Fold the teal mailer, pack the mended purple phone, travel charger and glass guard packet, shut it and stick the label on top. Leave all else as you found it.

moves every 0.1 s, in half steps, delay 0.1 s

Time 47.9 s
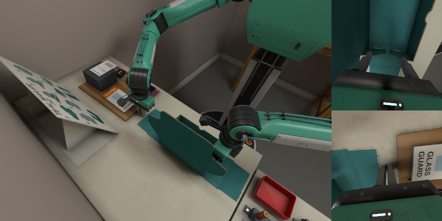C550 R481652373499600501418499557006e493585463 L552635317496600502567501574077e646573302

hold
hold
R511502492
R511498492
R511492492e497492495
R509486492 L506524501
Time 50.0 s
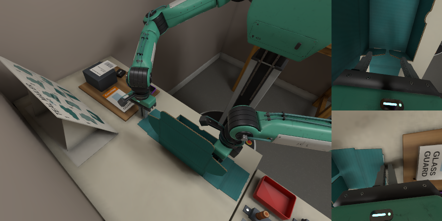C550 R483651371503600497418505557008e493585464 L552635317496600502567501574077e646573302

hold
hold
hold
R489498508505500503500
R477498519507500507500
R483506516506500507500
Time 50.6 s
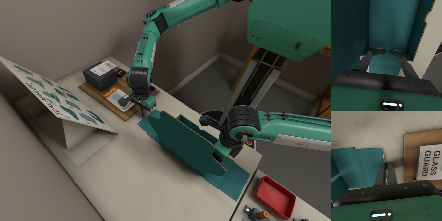C550 R483651372503600498418503557008e493585464 L552635317496600502567501574077e646573302

R496514503
R512512489
R519502484
R519500484
R512496489
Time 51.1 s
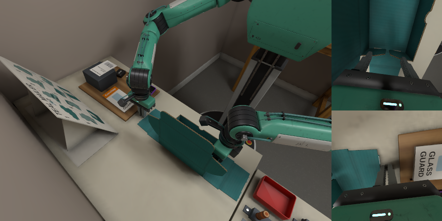C550 R482652372499600501418499557006e493586463 L552635317496600502567501574077e646573302

R511488492497500496500
R511476492495500495500
R512466489492498491500
R516462489489498486500e493488507
R521460483487498484500e493488507
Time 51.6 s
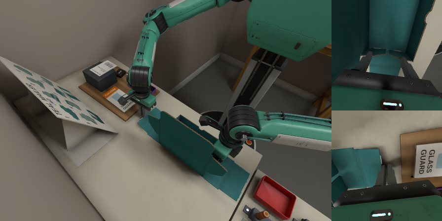C550 R483647371503600498418504557006e492584464 L552635317496600502567501574077e646573302

R527460480486500482500
R532462475484500481500
R528470478487498484500
R493492506500498500500
R458518535513500516500
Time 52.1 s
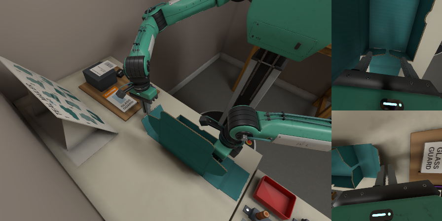C550 R488639367516598487419520556007e491583466 L552635317496600502567501574077e646573302

R453548538518500521500
R474564522514500518500
R507552494
R527526480500500502500
R525506481
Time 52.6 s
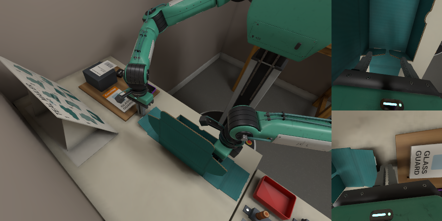C550 R482650372503600497418504557008e493585464 L552635317496600502567501574077e646573302

hold
R509500494500500498500
hold
R509496494497500496500
R514480489489498488500
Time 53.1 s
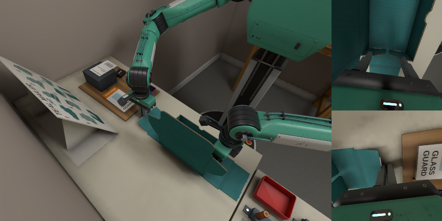C550 R483651371503600497418504558006e493585464 L552635317496600502567501574077e646573302

R520462486481498477500
R525452481474498475500
R529448480473498479500
R532446475474498485500e496494521
R535450472477498486504
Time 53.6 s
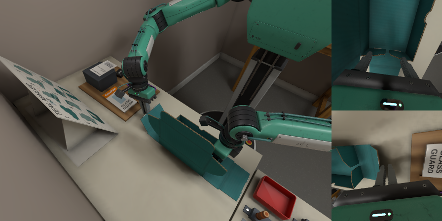C550 R487640367520596479420528554007e493585469 L552635317496600502567501574077e646573302

R540454467478498490500
R542460465478498494528
R540470463479498498500
R538484464479498498528
R535498462479498498500
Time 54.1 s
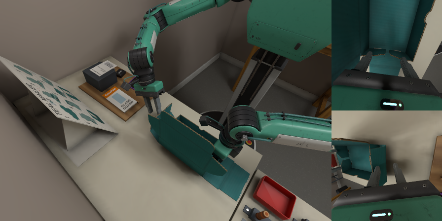C550 R498630358526588460422543545056e493586472 L552635317496600502567501574077e646574302

R539510460479496498500
R546520454480496500500
R552528453478496502487
R554532467479498508500
R552534485485502517480
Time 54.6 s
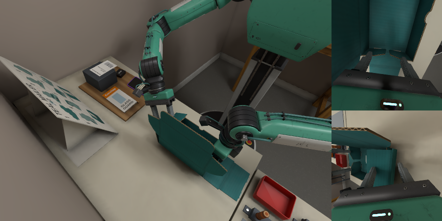C550 R508634348527579445420550534049e497592470 L552635317496600502567501574077e646574302

R532538498493510536500
R510538498499518553491
R495534497505524556500
R494532493508526549500
R493524495508518531500
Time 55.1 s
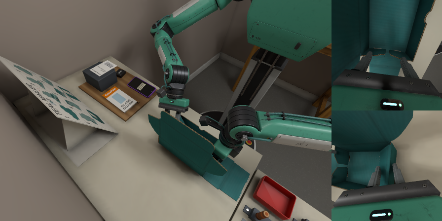C550 R513641347489581442412520543031e501599470 L552635317496600502567501574077e646574302

R495512497505508513500
hold
R498504500
R496506499501502504503
R482514491501510516500
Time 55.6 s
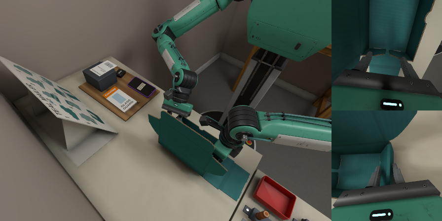C550 R512643346479580444413511549031e503602467 L552635317496600502567501574077e646574302

R468522482504518528495
R467514480505518525500
R474500483506514517473
R480494492
hold
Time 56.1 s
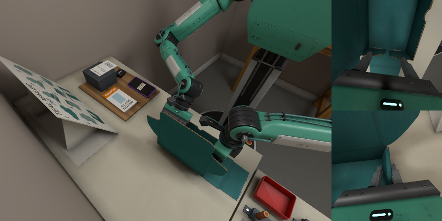C550 R507645342460577450419496558021e507606460 L552635317496600503567500574077e646574302

hold
hold
hold
R500506498
R500516498503500504497
R500526498
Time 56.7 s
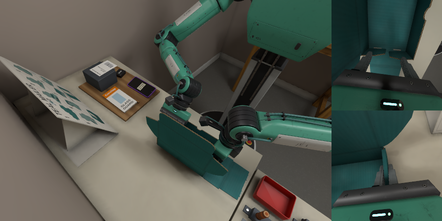C550 R506646342460576450419496558010e507605460 L552635317496600502567501574077e646574302

R502536498
R502544500
R502544500e509508492
R502538500505502503506e506506491
R502534500503502504504
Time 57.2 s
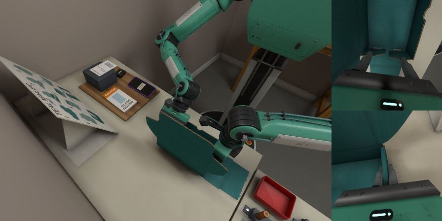C550 R505649342460577449419496558010e507606460 L552635317496600502567501574077e646574302

hold
hold
hold
hold
R502532498501502506510
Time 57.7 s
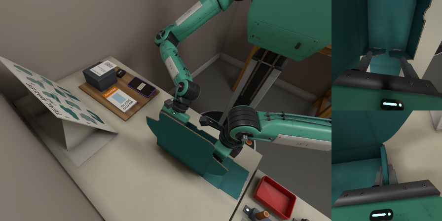C550 R505649343461577450419496558009e507606459 L552635317496600502567501574077e646574302

R502532498501502506508
hold
hold
hold
hold
R501518496 L506514501
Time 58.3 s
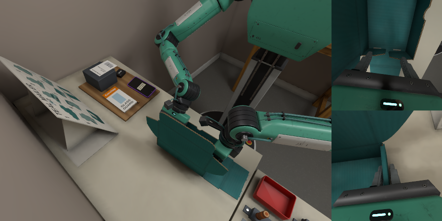C550 R506650343461579452418495558017e507605459 L552635317496600502567501574077e646574302

R501502496 L506494501
R501492496493502506490 L504474501
R499492496 L502454502
R492494512495502505500 L507456507498484498485e499476494
R480496531 L512476510497454496500e500490498
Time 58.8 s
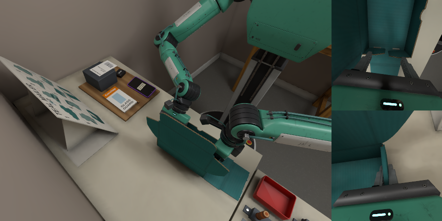C550 R506649342461578451419495558010e507606459 L552631316497600503567500574078e646572301

R469498547499502504497 L515496511497428496479e500506502
R460502555 L516504511497412495500
R456502556501502504500 L520508506497406495483
R457502558501502504500 L526516497497404496500
R462500553501502504500 L536528478498402498487
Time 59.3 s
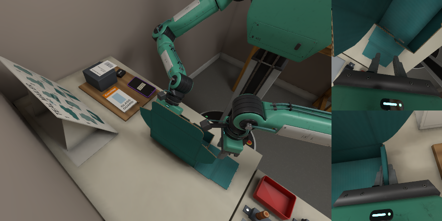C550 R497648353459577451420496559010e504602471 L555628319500600499512501599028e647573301

R470500543e489478537 L545542458500404500500
R479504527e492484520 L547546450500412502494
R490510512 L541542451500428502500
R498512502 L530530465500454500500
R500512502 L513514485500480500500
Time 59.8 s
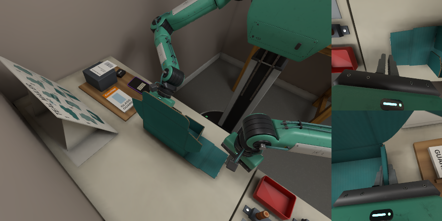C550 R490648362459577451420495560010e501597480 L566639308501600499434501575008e659582302

hold
hold
hold
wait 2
L498500502
hold
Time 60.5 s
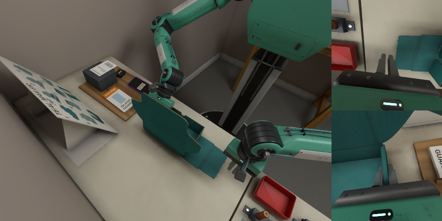C550 R490649362459578452420495560010e501597480 L567640307501600499430501572008e659582302

hold
hold
R500512502 L499526504500496502500e497508505
R500514502 L495552507501492504500e494520511
R500516502 L493556507
